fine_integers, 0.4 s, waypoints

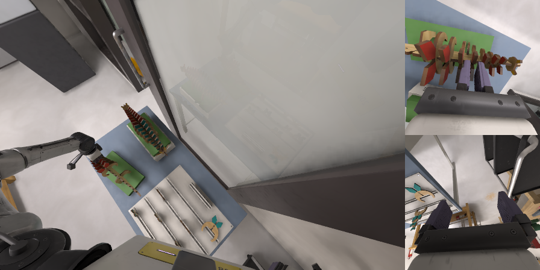R -23 -371 244, -30 7 -95, -62 -77 14, 94. L 247 629 178, -29 11 -95, 36 93 0, 13. Camera 215 13 979, 36 9 -93, 24 -97 0
-2333,-37051,24442,28789,-10547,-4879,9400,24651,62865,17845,-5238,-27764,-820,1292

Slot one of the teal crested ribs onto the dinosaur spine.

-2325,-37036,24403,28790,-10547,-4879,9400,26081,60691,25512,-6213,-27640,-602,1292
